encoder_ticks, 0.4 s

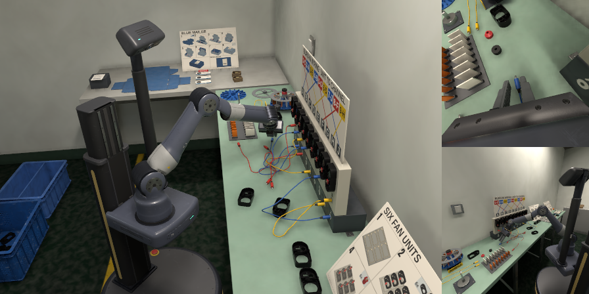R joints -64 52 59 42 48 -71, 259 648 45, -25 61 -76, 93 38 0, 23. Torso joints 355. Base. Camera 1049 -874 956, -51 70 -49, 83 56 -6
1326,2635,2716,2521,2597,1238,23,355,0,0,2048

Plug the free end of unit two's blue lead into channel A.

1322,2663,2731,2546,2560,1207,23,355,0,0,2048
